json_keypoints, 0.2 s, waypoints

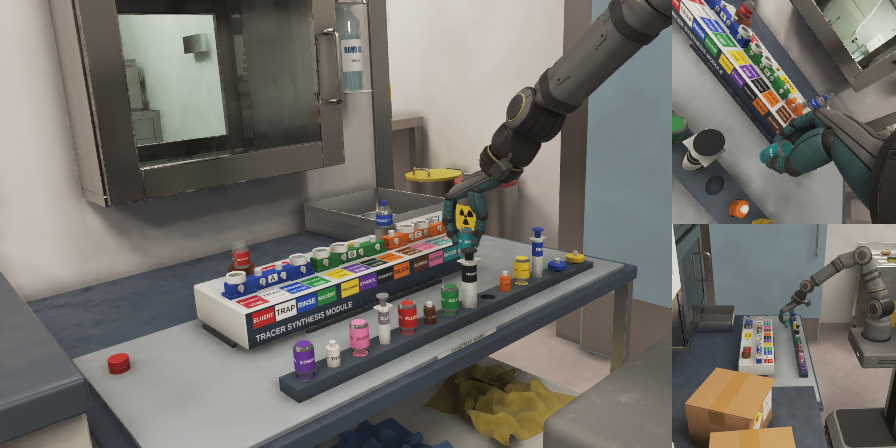R 509 -127 885, 0 0 -100, 99 12 0, 17, tips 13 24 105, 20 54 105, 5 54 106. Base. Camera -69 567 1145, 77 -59 -25, -62 -78 -7
{"arm": {"points": [509.9, -127.0, 1004.5, 491.1, -129.3, 884.6, 527.7, -124.7, 884.5], "thumb": [12.9, 24.4, 105.0], "index": [20.2, 53.7, 105.2], "middle": [5.0, 54.2, 106.0]}, "base": [0.0, 0.0, 0.000]}

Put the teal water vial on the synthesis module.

{"arm": {"points": [606.4, -165.6, 1044.5, 595.2, -166.2, 924.5, 617.7, -164.6, 924.5], "thumb": [12.9, 38.5, 100.4], "index": [19.6, 49.2, 103.7], "middle": [4.8, 47.4, 103.1]}, "base": [-0.3, 0.8, 0.000]}
